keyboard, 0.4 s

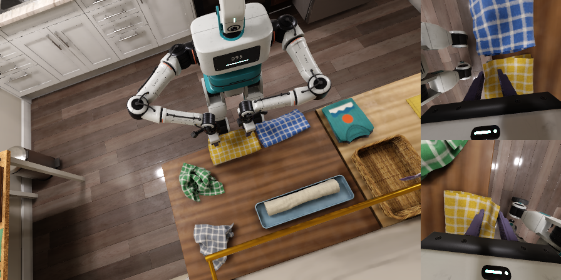R -138 1155 420, 0 100 0, -31 0 95, 39. L 36 1154 468, 0 100 0, 31 0 -95, 40. Base. Camera 1976, -13 93 34, 99 14 0

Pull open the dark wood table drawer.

R> a8 w23 L> a8 w27
